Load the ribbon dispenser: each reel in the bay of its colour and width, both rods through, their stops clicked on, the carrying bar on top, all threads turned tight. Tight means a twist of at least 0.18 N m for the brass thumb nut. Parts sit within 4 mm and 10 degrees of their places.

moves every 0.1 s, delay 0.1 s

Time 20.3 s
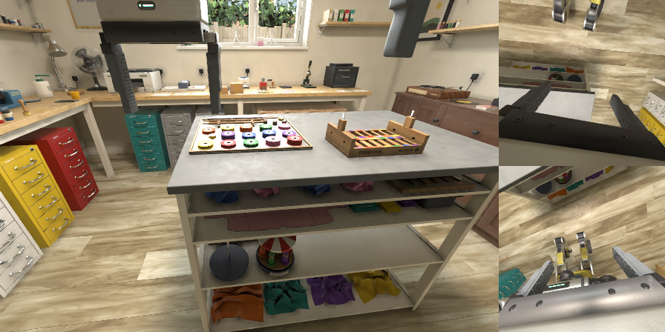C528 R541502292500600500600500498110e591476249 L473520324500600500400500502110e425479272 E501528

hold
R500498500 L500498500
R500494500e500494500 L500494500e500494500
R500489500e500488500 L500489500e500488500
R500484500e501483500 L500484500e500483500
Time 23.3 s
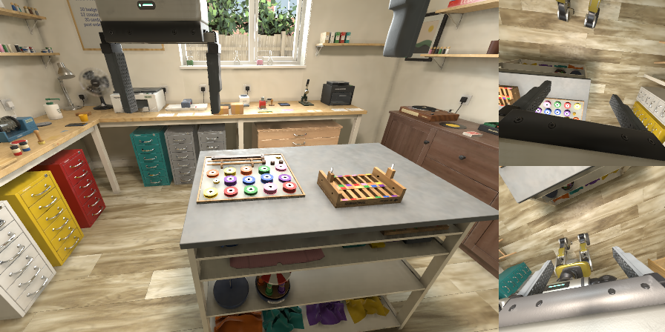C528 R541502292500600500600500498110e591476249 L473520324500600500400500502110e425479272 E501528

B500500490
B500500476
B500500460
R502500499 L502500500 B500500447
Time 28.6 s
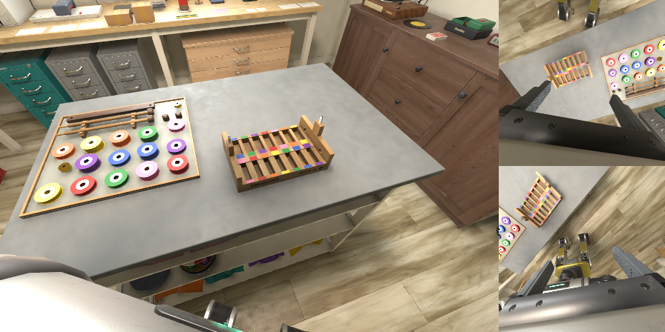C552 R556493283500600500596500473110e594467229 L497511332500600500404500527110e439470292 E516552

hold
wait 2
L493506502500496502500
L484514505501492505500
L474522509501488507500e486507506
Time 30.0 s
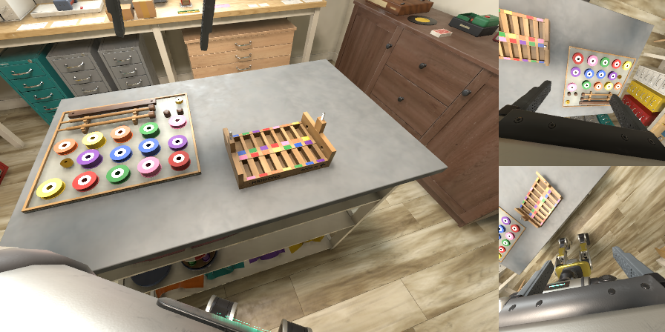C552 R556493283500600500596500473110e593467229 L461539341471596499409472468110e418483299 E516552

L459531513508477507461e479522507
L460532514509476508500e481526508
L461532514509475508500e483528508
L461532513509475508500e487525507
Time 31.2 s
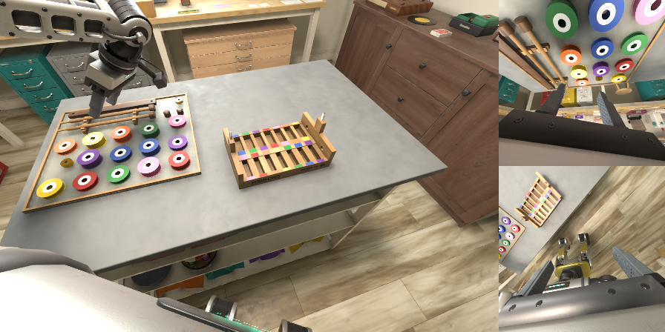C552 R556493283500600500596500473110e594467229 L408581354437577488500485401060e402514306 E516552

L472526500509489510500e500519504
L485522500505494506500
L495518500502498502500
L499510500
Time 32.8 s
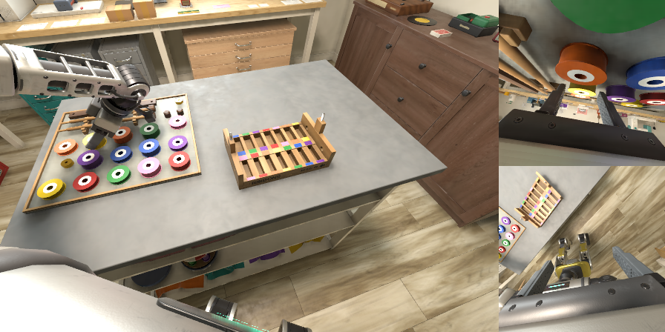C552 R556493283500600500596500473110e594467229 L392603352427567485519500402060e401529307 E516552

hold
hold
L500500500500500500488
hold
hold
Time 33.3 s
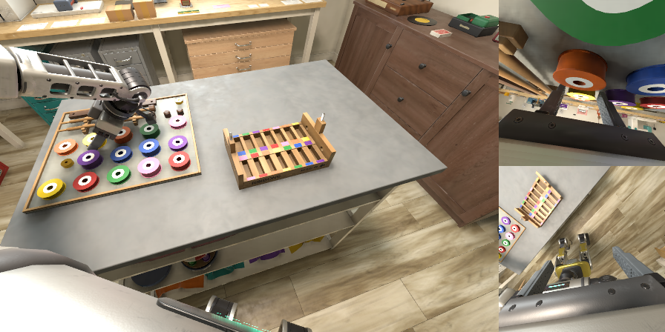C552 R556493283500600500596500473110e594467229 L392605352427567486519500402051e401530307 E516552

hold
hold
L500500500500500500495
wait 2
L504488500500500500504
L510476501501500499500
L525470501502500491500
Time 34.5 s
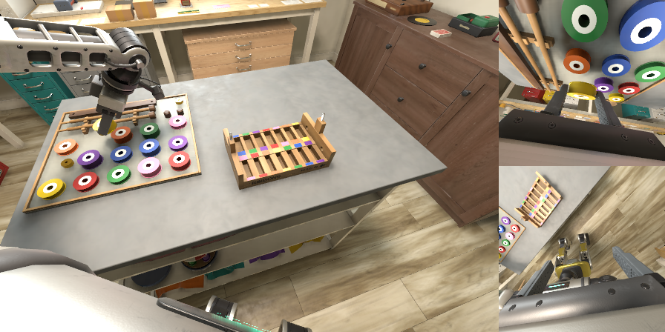C552 R556493283500600500596500473110e594467229 L409590353443581490520501402051e399523305 E516552

L563489503505499480500
L563492503504500482500e513494509
L563494503504499482500e514496510
L564495503504499482500e515497510
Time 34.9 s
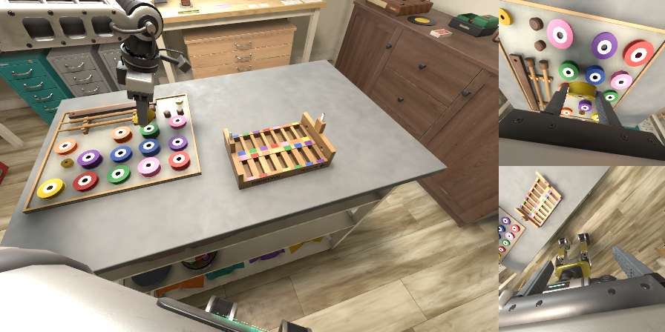C552 R556493283500600500596500473110e594467229 L440584355473596496522502403051e404520308 E516552

L564497502504499483500
L564498502504499484500
L564499502504499483500
L563500503504499482500
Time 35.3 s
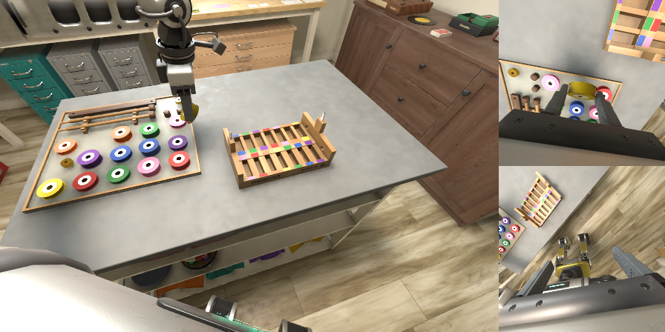C552 R556493283500600500596500473110e593467229 L469582356499600502525502403051e412521314 E516552

L563502503504499482500
L564503503505499482500
L564503503505499482500e521509509
L563505504505499480500e520512508
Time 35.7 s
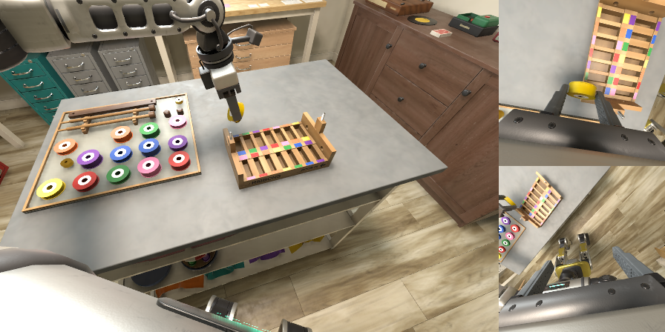C552 R556493283500600500596500473110e593467229 L498583357525596508526501404051e422525318 E516552

L563507504506499478500e519517507
L562510504507499475500e517524505
L558513503507499474500e514527503
L542515502505499483500e515523502
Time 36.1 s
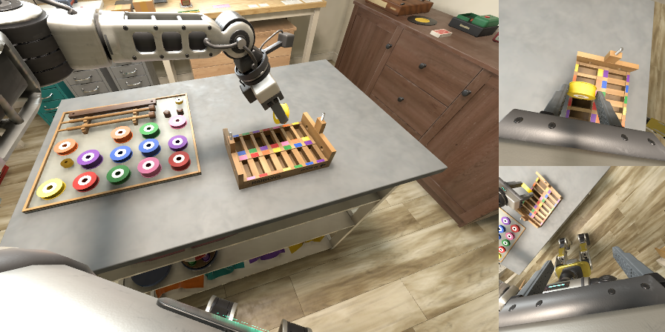C552 R556493283500600500596500473110e593467229 L525586358556581517528500404051e430534321 E516552

L523517502502499494500e516516502
L510511502e509506501
L502505501
hold
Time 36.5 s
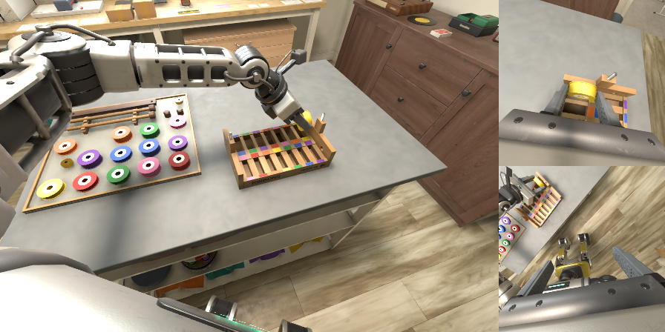C552 R556493283500600500596500473110e593467229 L535592359564574519529500404051e434538321 E516552

hold
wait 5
L499501501
L499502502
L499502502
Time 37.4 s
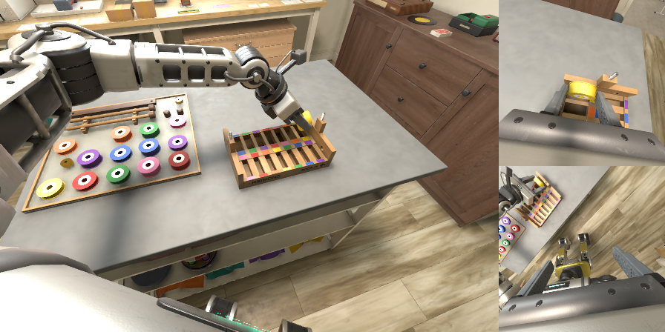C552 R556493283500600500596500473110e593467229 L535592359564574519529500404051e434538321 E516552

L500503500
L500508500
L500512500
L500514500
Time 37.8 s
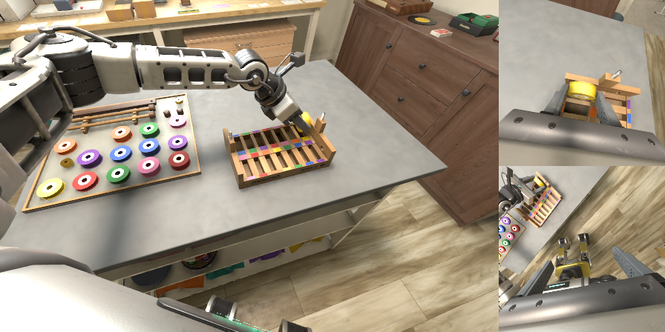C552 R556493283500600500596500473110e593467229 L534595360564574519529500404051e434540321 E516552

L500513500
L500508500
L500503500500500500510
L500501500500500500509
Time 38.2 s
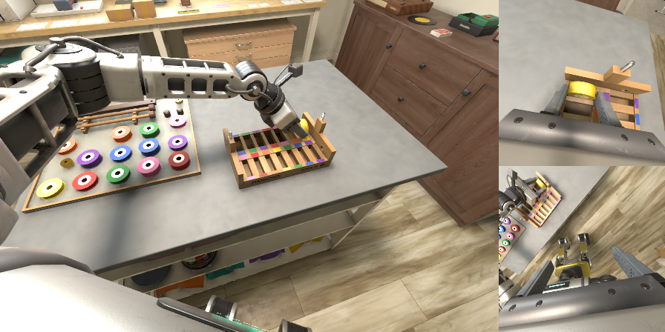C552 R556493283500600500596500473110e593467229 L535599360564574519529500404051e435542321 E516552

hold
L500500500
hold
hold
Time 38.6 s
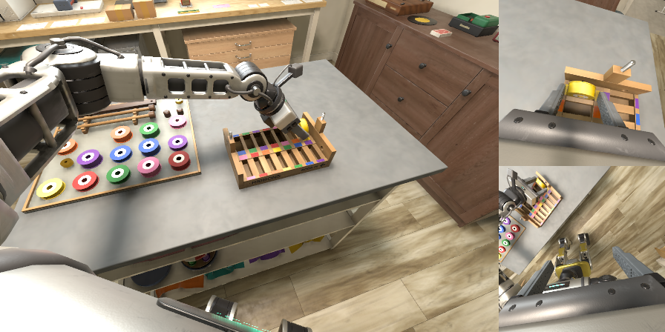C552 R556493283500600500596500473110e593467229 L535599359564574519529500404060e435542321 E516552

hold
L496489500
L488478500500500501500
L469477500499500504500
L450483500498501509500
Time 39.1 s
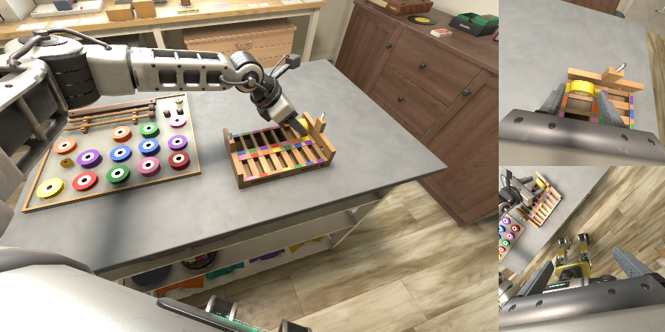C552 R556493283500600500596500473110e593467229 L528592359562576519529500404060e428537320 E516552

L439489500497503519500
L435494499496505529500
L433497499496506532500
L431497499496505531500e492476496
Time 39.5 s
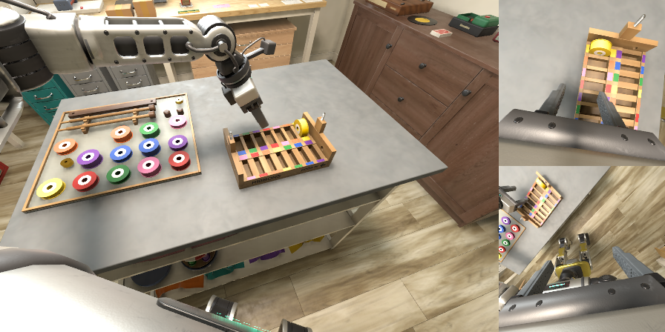C552 R556493283500600500596500473110e593467229 L503588359536592513523505403060e421530318 E516552

L430497500495504529500e493480496
L431498500495504529500e494485496
L431499500496505529500e494488496
L430498500496505529500
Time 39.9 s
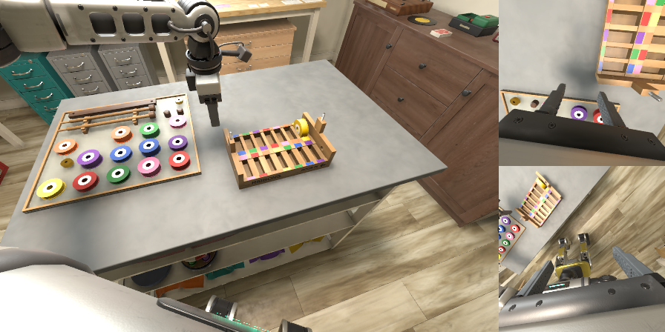C552 R556493283500600500596500473110e594467229 L469588359489599505513507401060e416521316 E516552

L430499500496504529500
L431499500496504530500
L431500501495505532500
L432501501495505532500
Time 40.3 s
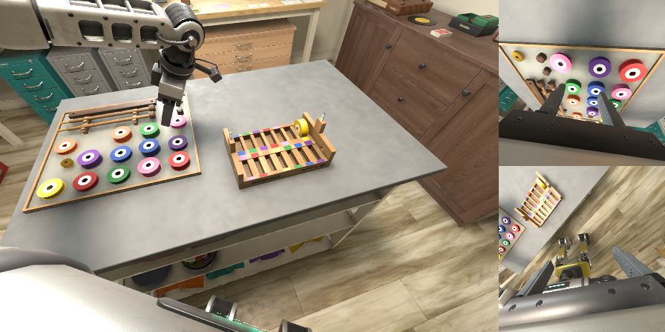C552 R556493283500600500596500473110e594467229 L443587359453588502505505400060e414519314 E516552

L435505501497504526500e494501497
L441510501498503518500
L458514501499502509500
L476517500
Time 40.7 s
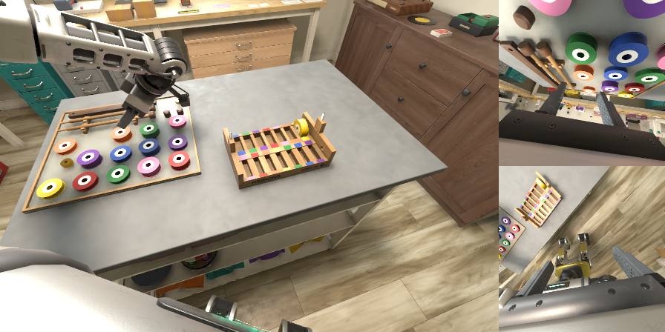C552 R556493283500600500596500473110e594467229 L414591359426567501498500400060e410521312 E516552

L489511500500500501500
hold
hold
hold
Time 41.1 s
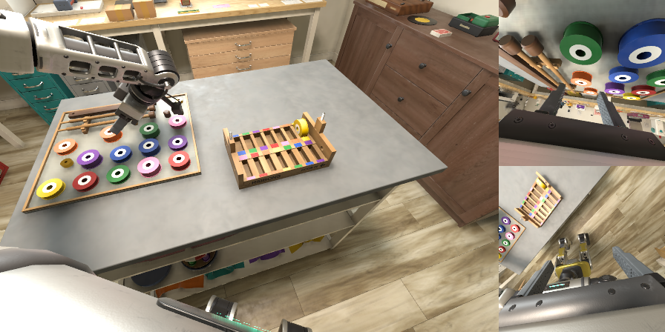C552 R556493283500600500596500473110e594467229 L411594359426567501498500400060e409523312 E516552

hold
L494507500
L487514501
L487517501
L491517501e495515498
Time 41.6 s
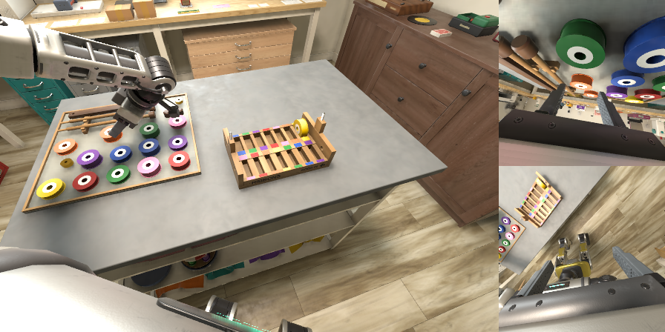C552 R556493283500600500596500473110e594467229 L408599359426567501499500400060e408525312 E516552

L495515500
L497513500
L500508500
hold
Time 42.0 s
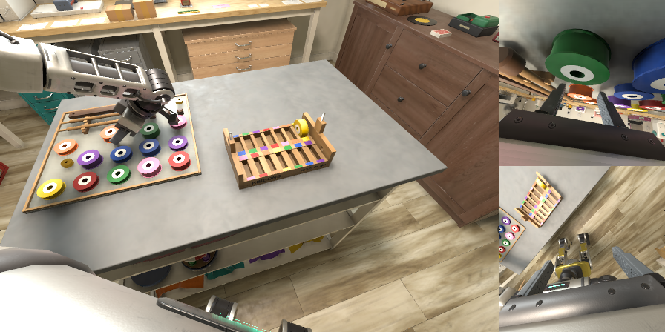C552 R556493283500600500596500473110e594467229 L406605359425567501499500400060e408530312 E516552

hold
L500499500500500500488
hold
hold
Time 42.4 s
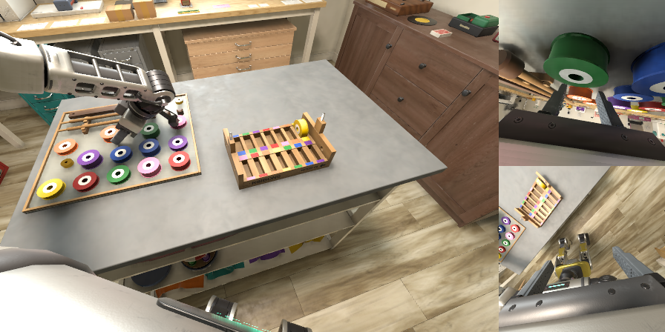C552 R556493283500600500596500473110e594467229 L406604359425567501499500400048e408530312 E516552

hold
hold
hold
L500500500500500500512
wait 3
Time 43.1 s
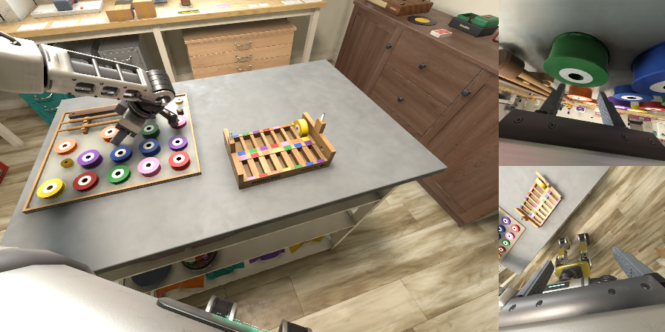C552 R556493283500600500596500473110e594467229 L406604359425567501499500400060e408529312 E516552

L502495500
L505485500
L507478500
L508476500
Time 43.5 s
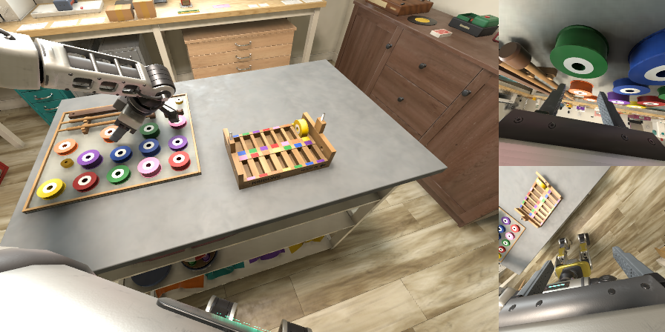C552 R556493283500600500596500473110e594467229 L407600359425567501498500400060e407528311 E516552

L506482500
L503492500
hold
hold
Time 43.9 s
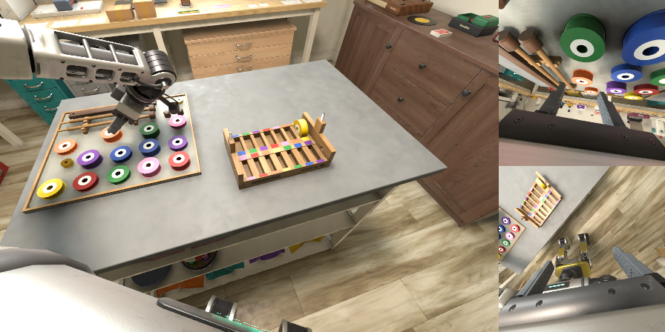C552 R556493283500600500596500473110e594467229 L410594359425567501499500400060e407525311 E516552

hold
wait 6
L497497500500507500500
L493495500500515500500
L487495497500521499500
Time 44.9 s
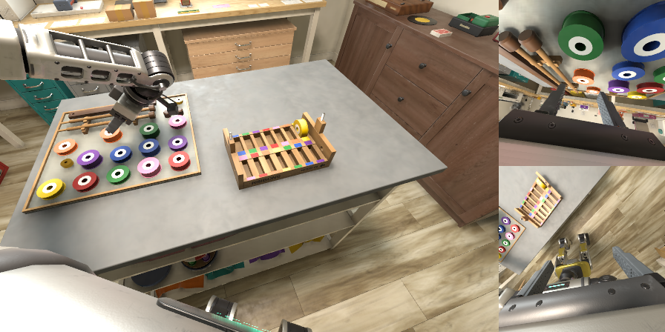C552 R556493283500600500596500473110e594467229 L408593359426567509487500401060e403524308 E516552

L485496496500523499500e467502472
L490502497500519500500e473508476
L495507499500513501500e484508485
L498506500500507500500
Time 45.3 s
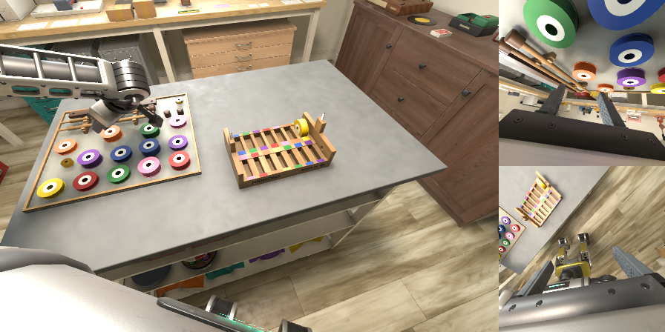C552 R556494283500600500596500473110e594467229 L404594358432567530460500408060e392526298 E516552

hold
hold
L500500500
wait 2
L496508502
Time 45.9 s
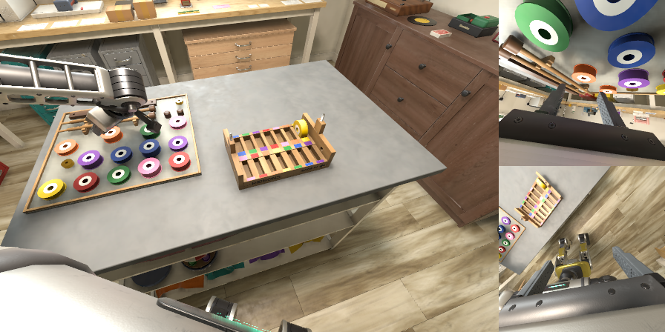C552 R556494283500600500596500473110e594467229 L403595358433567531458500409060e391527298 E516552

L492515504
L493518504
L496516502
L498514500
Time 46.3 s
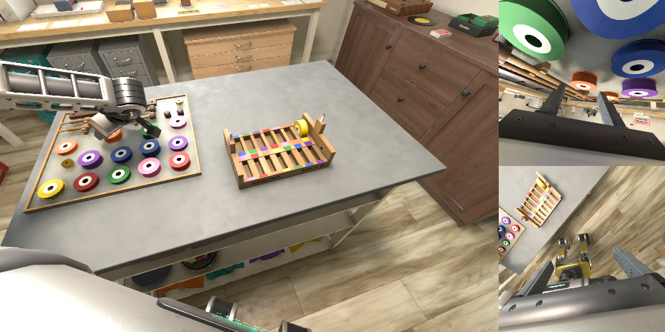C552 R556494283500600500596500473110e594467229 L401602359433567531458500409060e392529299 E516552

L499512500
L499507500
L500502500
hold
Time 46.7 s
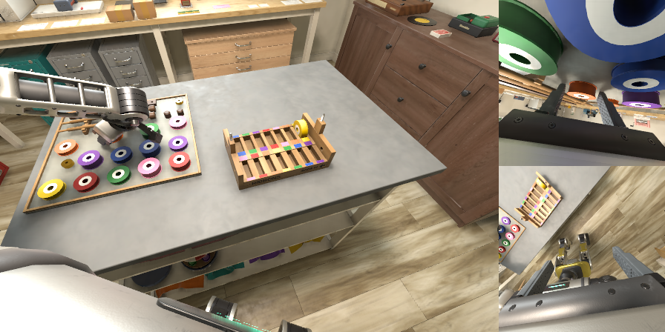C552 R556494283500600500596500473110e594467229 L400605359433567531458500409060e393530300 E516552

L500500500500500500488
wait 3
L500500500500500500495
hold
hold
L513490500500500500504
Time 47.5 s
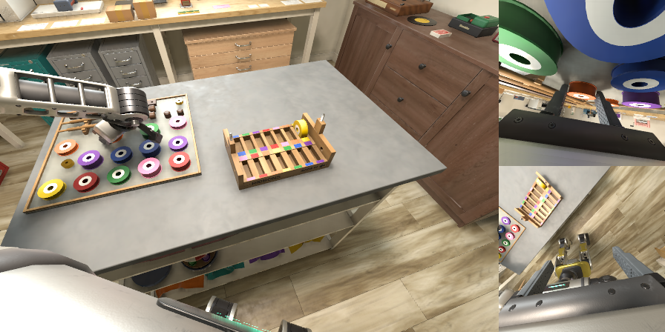C552 R556494283500600500596500473110e594467229 L400605359433567531458500409051e393530300 E516552

L528480500500500499500
L544477499499497492500
L555480498498494484500
L562483498498491476500
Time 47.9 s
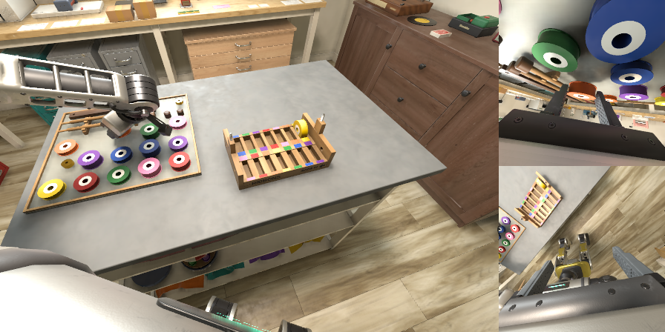C552 R556494283500600500596500473110e594467229 L415597359438573529461503408051e398527304 E516552

L565485497498489471500e512491509
L567486497498489470500e511492508
L568487498498490470500e511496508
L568488499498490471500
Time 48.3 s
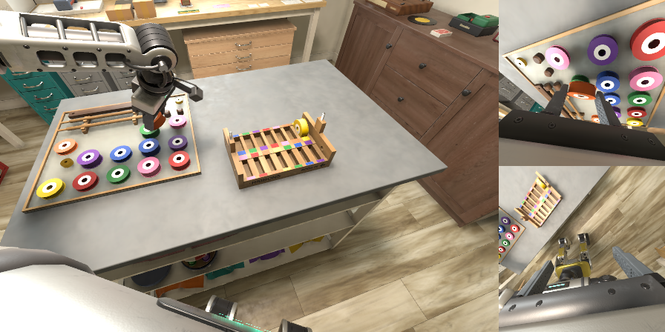C552 R556493283500600500596500473110e594467229 L444589358470594519480513403051e403523308 E516552

L568489499498490472500
L568490499498490472500
L569491499498490472500
L569492499498490471500e513508508
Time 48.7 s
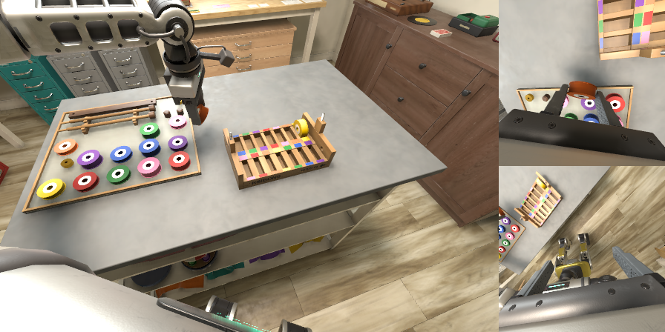C552 R556493283500600500596500473110e594467229 L475585357510598514501514401051e409526312 E516552

L570494500498489470500e512509507
L569496501498488468500
L568499501498488468500
L563508500499491476500
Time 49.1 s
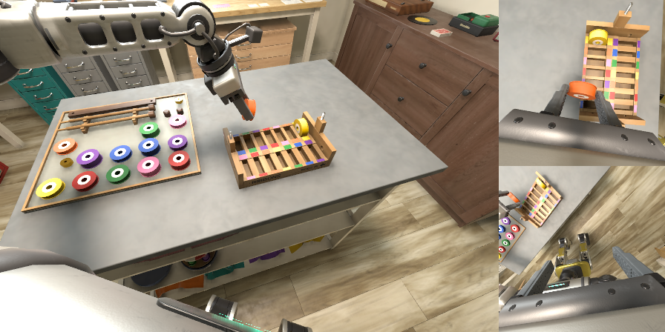C552 R556493283500600500596500473110e593467229 L506581357550585516523505403051e415531316 E516552

L556517500500495486500
L539523500
L519525500501500498500
L506517501501500499500
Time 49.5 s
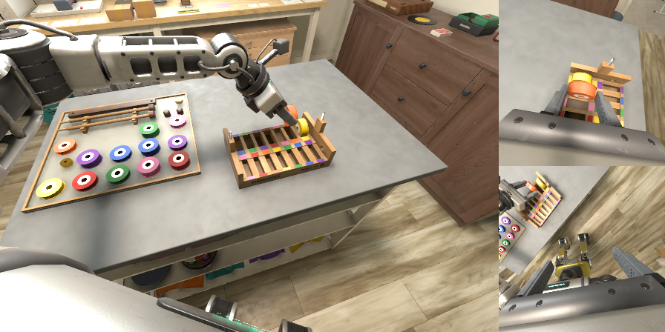C552 R556493283500600500596500473110e593467229 L527589357564575519529499404051e426539319 E516552

hold
L500501500
hold
hold
hold
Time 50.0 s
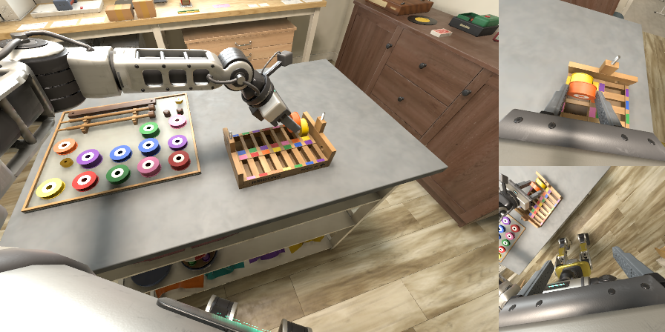C552 R556493283500600500596500473110e593467229 L528592357564574520529500404051e426540319 E516552

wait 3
L500501500
L499503500500500499500
L499509500
L500513500
L501515500
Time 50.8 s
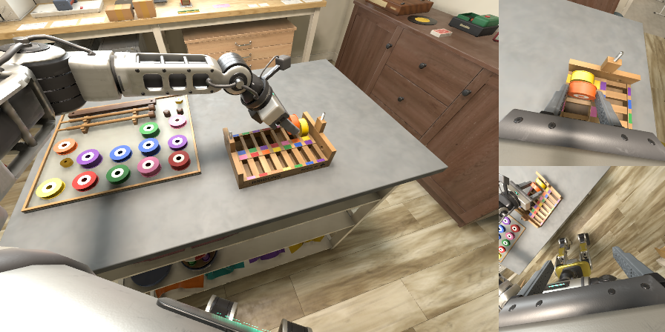C552 R556493283500600500596500473110e593467229 L527595357565574520529500404051e426542319 E516552

L500514500
L500508500
L500503500500500500510
L500501500500500500509
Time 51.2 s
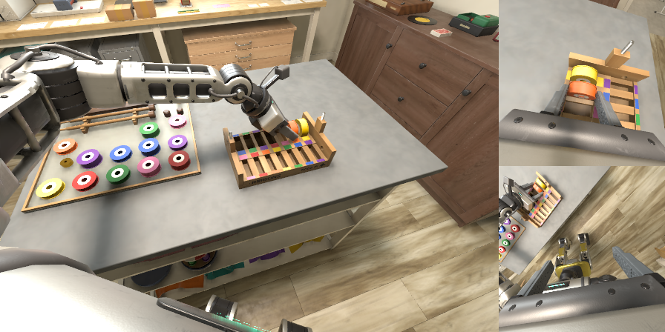C552 R556493283500600500596500473110e593467229 L527599357565574520529500404052e427543319 E516552

hold
L500501500
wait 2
L494491499498500510500
L485482499495501520500
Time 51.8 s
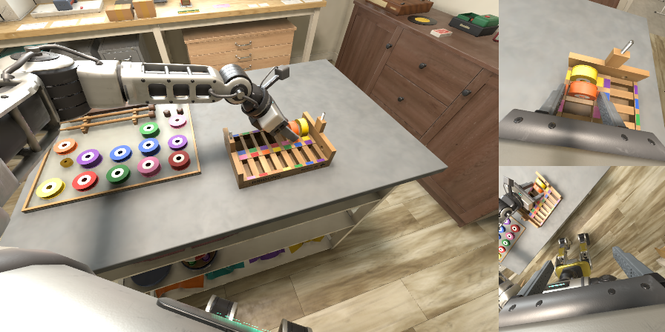C552 R556493283500600500596500473110e593467229 L527599357563575519529500404060e428541319 E516552

L469475498493501527500e510461506
L451476496492502532500
L440480496492502533500
L435487496492502531500
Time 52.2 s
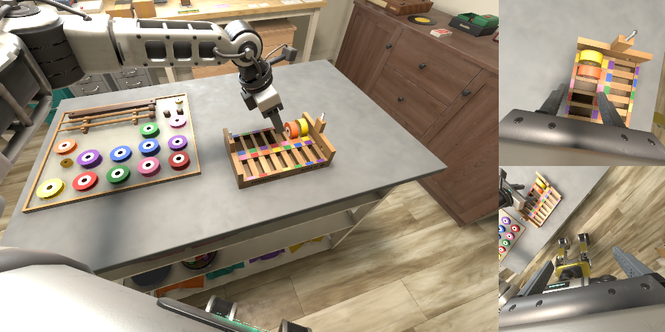C552 R556493283500600500596500473110e593467229 L510589356526596509527502404060e431526321 E516552

L432492496492501530500
L431497496493501529500
L432502496493502530500
L433506497492502531500
